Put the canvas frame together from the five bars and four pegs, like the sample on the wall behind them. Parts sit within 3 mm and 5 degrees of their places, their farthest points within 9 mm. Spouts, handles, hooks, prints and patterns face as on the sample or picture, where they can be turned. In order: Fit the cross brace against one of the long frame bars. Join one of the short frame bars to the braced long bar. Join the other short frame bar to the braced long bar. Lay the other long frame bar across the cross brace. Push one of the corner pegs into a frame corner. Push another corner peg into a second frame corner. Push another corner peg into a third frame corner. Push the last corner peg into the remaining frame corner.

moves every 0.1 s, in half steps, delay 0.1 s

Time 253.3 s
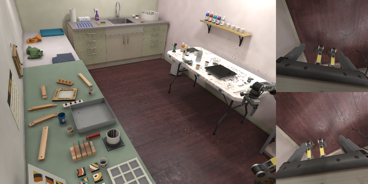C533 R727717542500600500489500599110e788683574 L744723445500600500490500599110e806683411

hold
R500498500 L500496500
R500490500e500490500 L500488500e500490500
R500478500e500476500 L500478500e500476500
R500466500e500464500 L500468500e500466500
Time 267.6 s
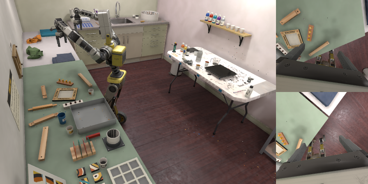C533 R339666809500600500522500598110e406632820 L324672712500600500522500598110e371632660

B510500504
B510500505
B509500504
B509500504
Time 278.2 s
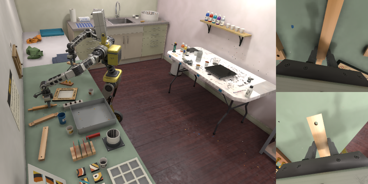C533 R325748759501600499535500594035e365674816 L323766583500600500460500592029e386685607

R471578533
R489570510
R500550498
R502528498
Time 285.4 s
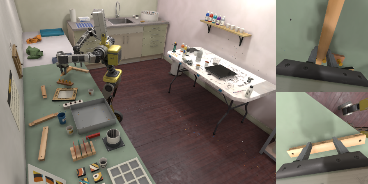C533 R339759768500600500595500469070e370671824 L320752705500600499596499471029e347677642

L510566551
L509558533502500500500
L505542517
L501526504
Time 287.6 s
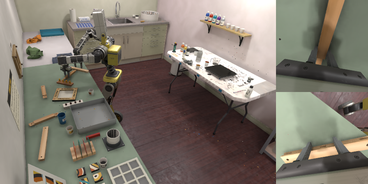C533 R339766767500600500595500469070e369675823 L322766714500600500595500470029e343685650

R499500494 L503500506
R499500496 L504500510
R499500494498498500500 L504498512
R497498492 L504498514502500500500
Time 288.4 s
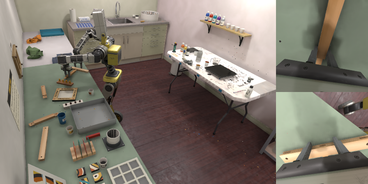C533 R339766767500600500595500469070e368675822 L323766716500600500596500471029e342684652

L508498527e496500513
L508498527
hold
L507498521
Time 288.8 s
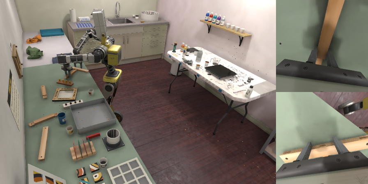C533 R339766767500600500595500469070e368675822 L323766718500600500596500471029e342684654

hold
hold
R495496481 L508498525506502499500
L509498533
R495496481492498503500 L512498537
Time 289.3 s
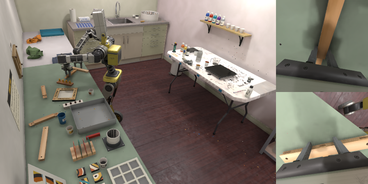C533 R339766766500600500595500469070e368675822 L324766719500600500596500471029e341684655

L512498537
R495496481 L512498535
L512498535508502499500
R494496477492498503500 L513498532
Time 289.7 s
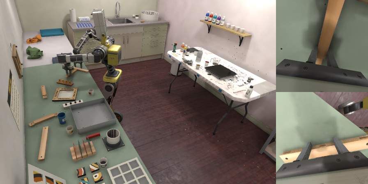C533 R339766766500600500595500469070e368675822 L325766723500600500596500470029e340685658

R494494473490498504500 L513496532510502498500
R493494471
L511496529
R494496477492498503500 L508496523508502499500
R495498485494500503500 L506498515504502499500
R499498492496500501500 L503498508502500500500
R500500498498500500500 L500500502
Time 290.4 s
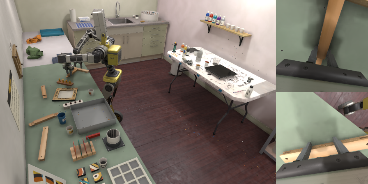C533 R339766766500600500595500470070e368675822 L325766724500600500595500470029e340685658

L500500500500500500500
hold
hold
R500500500500500500500 L500500502500500500523
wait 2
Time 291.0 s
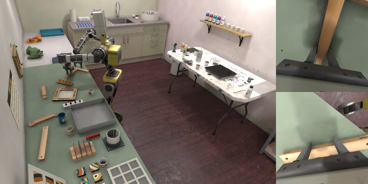C533 R339766766500600500595500470070e368676822 L325766724500600500595500470052e340685658

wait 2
L500492498
L500484498
L500472500
L500462500
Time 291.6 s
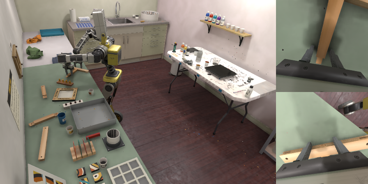C533 R339766766500600500595500470070e368676822 L325763723500600500595500470052e341683657

L496446490500496498500e506468485
Re499494496 L490434473500492498500e511460470
L478442437500486500500e523472442
L466460404500478500500e535484417
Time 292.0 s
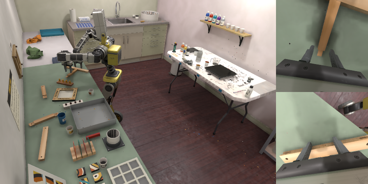C533 R339766766500600500595500470070e368675822 L323751720500600500597500474052e343677650

L461478385500472500500e541492416
L459488381500470500500e546500420
R500500500 L459492381500470500500e545504430
L459492381500472500500e545500440
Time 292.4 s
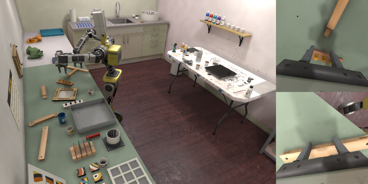C533 R339766766500600500595500470070e368675822 L315746695500600500600500495052e353676633

L459492381500472500500
L459492381498470500500
L459492381498470500500
L459492381500472500500
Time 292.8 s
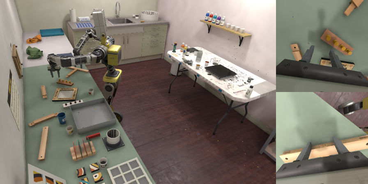C533 R339766766500600500595500470070e368675822 L306745669500600500599500517052e362678623

L459490381500472500500
L459492383498470500500e513498490
L461492397498474500500
L468492412498478500500
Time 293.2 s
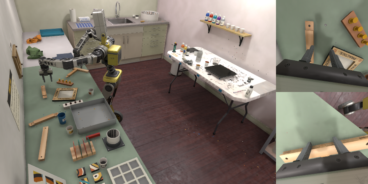C533 R339766766500600500595500470070e368675821 L297743643500600500593500537052e365678620

L478496437498484500500
L486498462500490500500
L494498485
L497500496
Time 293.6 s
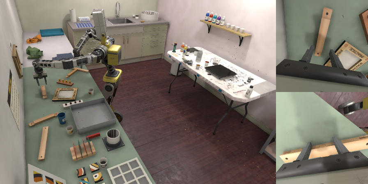C533 R339766766500600500595500470070e368675821 L293742631501600501588499547052e364679621

hold
hold
hold
R493500507500500500470 L501508496
R482500515 L504518489
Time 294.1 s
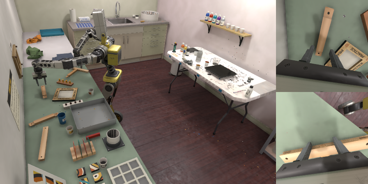C533 R338766767500600500595500470068e368675822 L293742631500600500588499547052e364679621

R463500522 L509536478498500502500
R443500525 L514554471
R424500529 L514568471500502500500
R411500528 L509572478500502500500e498520502
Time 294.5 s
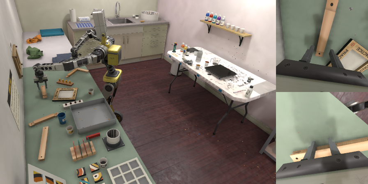C533 R327766772500600500595500469040e368678821 L295753626500600500589500546052e366683619

R415500526 L502562489e493514505
R428500520 L500548498
R451500512 L500534500
R470500505500502502500 L502524500
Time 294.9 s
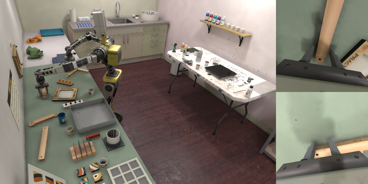C533 R311766777501600500595499469040e365682816 L296765624500600500589500546052e364686620

R486500500 L500510500
hold
hold
hold
L500500500500500500460
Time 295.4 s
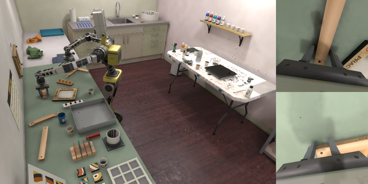C533 R310766777500600500595500469040e364683815 L296766624500600500589501546052e364687621

L500500500500500500460
L500500500500500500463
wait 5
L500492500
L500482500
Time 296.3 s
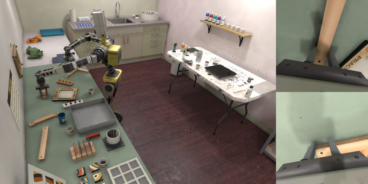C533 R310766777500600500595500469040e364683815 L296766624500600500589500546035e364686621

L500472500
L500462502
L499446518500502500500
L497434541500506500500
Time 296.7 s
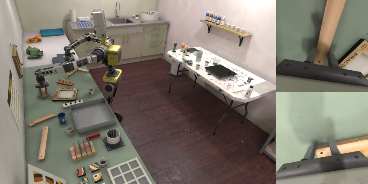C533 R310766777500600500595500469040e364683815 L296759625499600500589501546035e366684619

L494436574500514500500e489470510
L490450603500524500500
L489472621500532500500
L490492627500536500500
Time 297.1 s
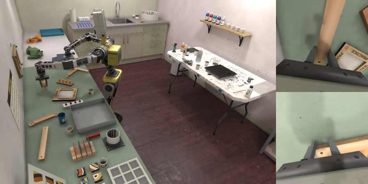C533 R310766777500600500595500469040e364683815 L294747642499600499594501533035e361679623

L490500627500536500500
L490500629502536500500e452494556
L490500629502538500500e452490565
L490500627500538500500
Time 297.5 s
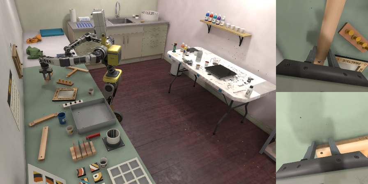C533 R310766777500600500595500469040e364683815 L292746670499600499600501506035e351678635

L488502628500536500500
L488504628500536500500
L490510625500532502500e462508591
L491522621500526502500e469510596
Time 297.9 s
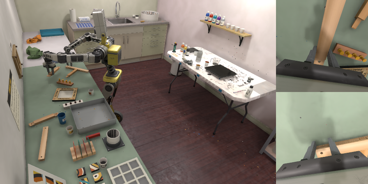C533 R310766777500600500595500469040e364683815 L289747698500600499598500479035e342679654

L497542606502516500500
L502562589
L506568564
L509562541
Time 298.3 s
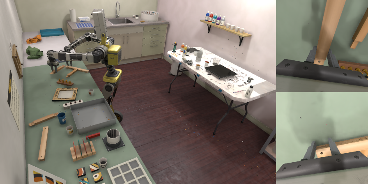C533 R310766777500600500595500469040e364683815 L289758720500600499595500469035e338686671

L505544519
L503526506
L500512500
hold
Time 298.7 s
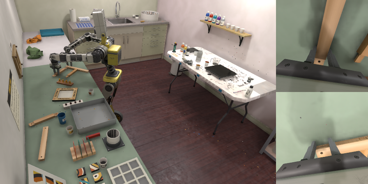C533 R310766777500600500595500469040e364683815 L290766724499600500595501469035e338690674

hold
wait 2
R498500498 L500504502
R495500497 L501504504
L503504508
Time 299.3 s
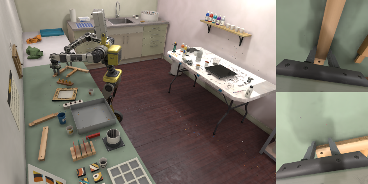C533 R309766776500600500595500469040e364683814 L290766724499600500595501469035e338690674

R497500496 L504504512
R496500490498498500500 L507502517502500500500
R497498484496498501500 L510502523504502499500
R496498478494498503500 L515502530506504499500
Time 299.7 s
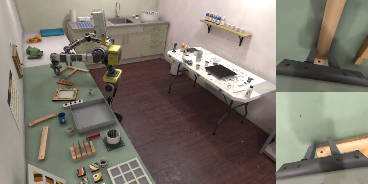C533 R309766776500600500595500469040e364683814 L291766726499600500595501470035e338691675

R494496473492498503500 L520502537e498496514
R493496471 L521502543508506497500
R493496471 L519502542
L518502538508504497500
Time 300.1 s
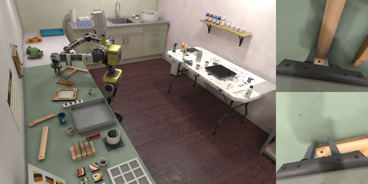C533 R309766775500600500595500470040e364683813 L291766728499600500595501469035e338690677

L518502536
hold
L515502530
hold
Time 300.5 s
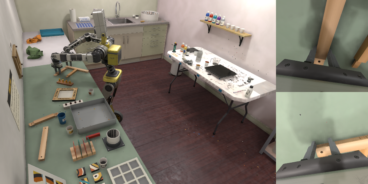C533 R309766775500600500595500470040e364683813 L292766729499600500595501469035e338690677

hold
R494496477 L518502536
R495496479 L521502543506502497500
R495496479 L521502545
L519502542
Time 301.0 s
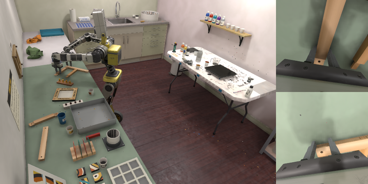C533 R309766776500600500595500470040e364683814 L293766732499600500595501469035e338690679

L519502540
L521502541
R493496469 L521502543508504497500
R492494465491498506500 L521502543
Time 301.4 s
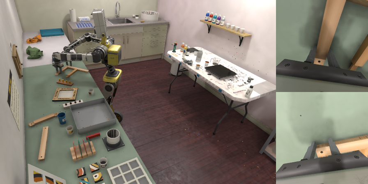C533 R309766776500600500595500470040e364683814 L294766734499600500595501470035e338690681

R492494463 L521502541510504496500
R494496462 L519502540
R495496470492498503500 L515502530508502497500
R497498480494498501500 L509502519504502499500
R498498490496500501500 L506504509502500500500
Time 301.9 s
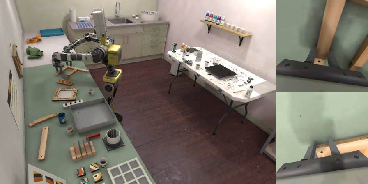C533 R309766776500600501595500469040e364683813 L294766734499600500595501469035e338690681

R500500498498500500500 L502504502500500500500
L502504500
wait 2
L500500500
hold
R500500500
hold
L500500500500500500517
hold
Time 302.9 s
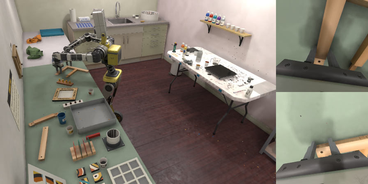C533 R309766776500600500595500469040e364683814 L294766734499600500595501469041e338691680

hold
hold
L500498500
L500492500
L500482498
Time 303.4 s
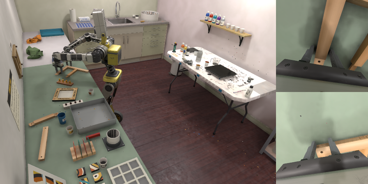C533 R309766776500600500595500469040e364683814 L294765734499600500595501469052e338690680

L500472498
L501460496500498500500
L504442487500494500500
L511436466500486500500
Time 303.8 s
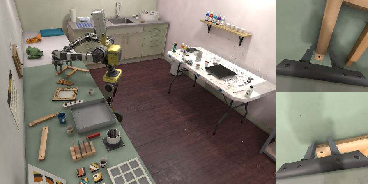C533 R309766776500600500595500469040e364683814 L294756733499600500596501471052e338685677

L519448428502470500500e505458418
L524470397502458500500e517466390
L528486382504452499500e527482380
L529494378504452499500e538490382
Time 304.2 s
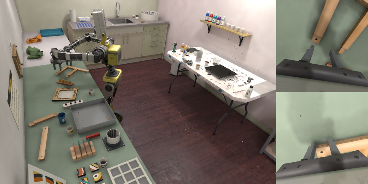C533 R309766776500600500595500469040e364683814 L299748713498600501600502499052e341678655

L529496378502452498500e547490391
L527496380502452498500e553496400
L527496380502450500500e562496405
L529496380502450502500
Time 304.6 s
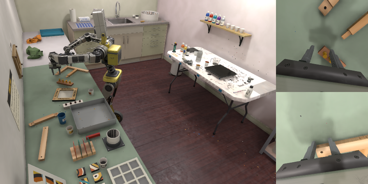C533 R309766776500600500595500469040e364683814 L305747687497600503594501535052e353677632

L530496382502452500500
L527496380502452500500
L527496380502452502500
L527496380502452502500
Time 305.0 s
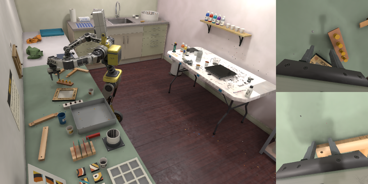C533 R309766776500600500595500469040e364683814 L311746661495600504575501567052e371680616

L527494380502452502500
L527496380500452502500
L527496378500452502500
L527496378500452502500
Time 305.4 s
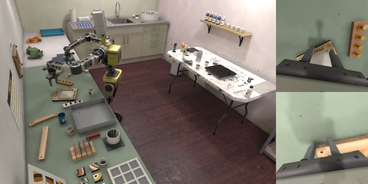C533 R309766776500600500595500469040e364683814 L317745634492600503546501589052e388684607

L527496378500452502500
L527496380500452502500
L527496380500452502500
L527496380500452502500
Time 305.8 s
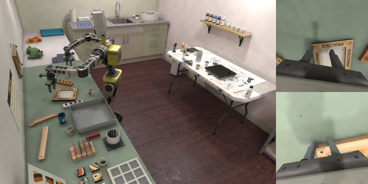C533 R309766776500600500595500469040e364683814 L323744608490599501511500599052e401686603

Re498500500 L527496378500452502500e528514498
L527496378500452502500
L529496380498452502500
L529494378498452502500
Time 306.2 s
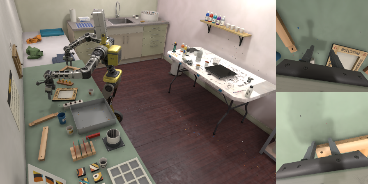C533 R309766776500600500595500469040e364683814 L330743582489599497475500597052e405688603

L527494378498452502500
L524496385496454503500
L522496397496458503500
L519496418498466502500
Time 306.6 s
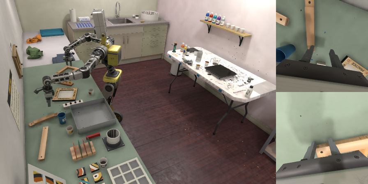C533 R309766776500600500595500469040e364683814 L336742557489599493443499582052e400686604

L511498444498478500500
L505498469498488500500
L500500488
L499500496
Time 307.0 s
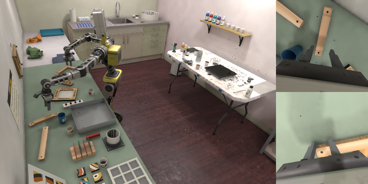C533 R309766776500600500595500469040e364683814 L338742549489599491434499575052e394685605

hold
hold
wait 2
R512500498 L505514503
R528500498 L509532507
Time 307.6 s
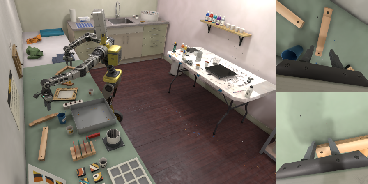C533 R309766776500600500595500469040e364683814 L337742549489599491434500575052e395685605

R550500494 L516560510
R571500487 L516580512
R591500475 L509580505
R606500467 L500568498
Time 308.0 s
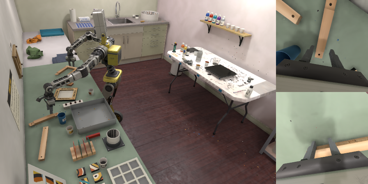C533 R322766774500600500595500469040e368679821 L340756551489599491434500575052e397687604

R612500464 L495550497
R614502463e507476507 L497532496
R616500463e501480496 L498514498
R612500464e499486494
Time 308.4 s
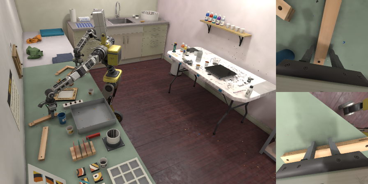C533 R346766766499600500595501469040e369674823 L340766550489599491434500575052e391688606

R598500468e494494485 L500500500
R580500471
R555500477
R534502484
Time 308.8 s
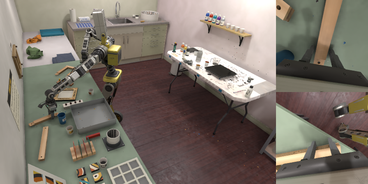C533 R366766759500600500595500469040e368673820 L340766550489599491434500575052e391688606

R517500493
hold
hold
R498500500
